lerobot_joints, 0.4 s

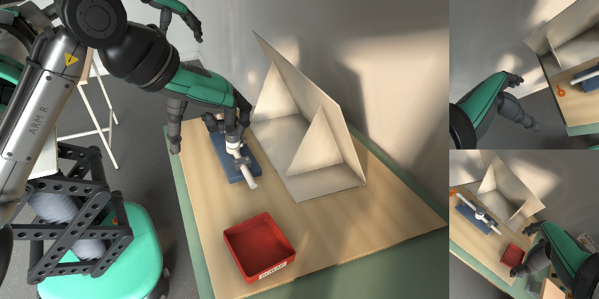R joints -24 76 76 110 88 -97 7, 379 -487 277, 0 0 -100, 100 0 0, 89, tips 15 -6 124, 24 95 126, 6 100 125, -10 40 66, -21 39 60. L joints 115 18 -79 98 71 -97 77, 495 -41 261, 0 0 -100, -100 0 0, 96, tips 15 12 123, 21 -106 124, 4 -106 125, -13 -107 122, -28 -104 102. Torso joints 219. Camera 268 -786 533, 31 67 -67, 89 -46 -5
{"right_j1.pos": -23.9, "right_j2.pos": 76.2, "right_j3.pos": 76.0, "right_j4.pos": 110.2, "right_j5.pos": 87.7, "right_j6.pos": -97.2, "right_j7.pos": 7.0, "right_grip.pos": 92, "right_thumb_x.pos": 15.1, "right_thumb_y.pos": -5.9, "right_thumb_z.pos": 124.2, "right_index_x.pos": 23.6, "right_index_y.pos": 95.3, "right_index_z.pos": 125.8, "right_middle_x.pos": 6.1, "right_middle_y.pos": 99.8, "right_middle_z.pos": 125.3, "right_ring_x.pos": -9.8, "right_ring_y.pos": 40.0, "right_ring_z.pos": 66.3, "right_little_x.pos": -21.4, "right_little_y.pos": 39.0, "right_little_z.pos": 59.5, "left_j1.pos": 115.0, "left_j2.pos": 18.3, "left_j3.pos": -78.5, "left_j4.pos": 98.1, "left_j5.pos": 71.0, "left_j6.pos": -97.2, "left_j7.pos": 76.7, "left_grip.pos": 100, "left_thumb_x.pos": 15.1, "left_thumb_y.pos": 12.0, "left_thumb_z.pos": 123.1, "left_index_x.pos": 21.1, "left_index_y.pos": -105.7, "left_index_z.pos": 124.2, "left_middle_x.pos": 4.0, "left_middle_y.pos": -106.2, "left_middle_z.pos": 125.3, "left_ring_x.pos": -12.5, "left_ring_y.pos": -106.9, "left_ring_z.pos": 121.6, "left_little_x.pos": -28.1, "left_little_y.pos": -104.4, "left_little_z.pos": 102.2, "t1.pos": 218.6}

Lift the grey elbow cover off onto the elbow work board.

{"right_j1.pos": -27.2, "right_j2.pos": 79.2, "right_j3.pos": 67.1, "right_j4.pos": 117.2, "right_j5.pos": 84.7, "right_j6.pos": -86.1, "right_j7.pos": 17.4, "right_grip.pos": 62, "right_thumb_x.pos": 15.1, "right_thumb_y.pos": 7.6, "right_thumb_z.pos": 124.4, "right_index_x.pos": 23.6, "right_index_y.pos": 84.9, "right_index_z.pos": 125.6, "right_middle_x.pos": 6.0, "right_middle_y.pos": 81.1, "right_middle_z.pos": 125.3, "right_ring_x.pos": -9.8, "right_ring_y.pos": 40.1, "right_ring_z.pos": 66.0, "right_little_x.pos": -21.3, "right_little_y.pos": 39.0, "right_little_z.pos": 59.4, "left_j1.pos": 115.0, "left_j2.pos": 18.3, "left_j3.pos": -78.5, "left_j4.pos": 98.1, "left_j5.pos": 71.0, "left_j6.pos": -97.2, "left_j7.pos": 76.7, "left_grip.pos": 100, "left_thumb_x.pos": 15.1, "left_thumb_y.pos": 12.0, "left_thumb_z.pos": 123.1, "left_index_x.pos": 21.1, "left_index_y.pos": -105.7, "left_index_z.pos": 124.2, "left_middle_x.pos": 4.0, "left_middle_y.pos": -106.2, "left_middle_z.pos": 125.3, "left_ring_x.pos": -12.5, "left_ring_y.pos": -106.9, "left_ring_z.pos": 121.6, "left_little_x.pos": -28.1, "left_little_y.pos": -104.4, "left_little_z.pos": 102.2, "t1.pos": 218.6}
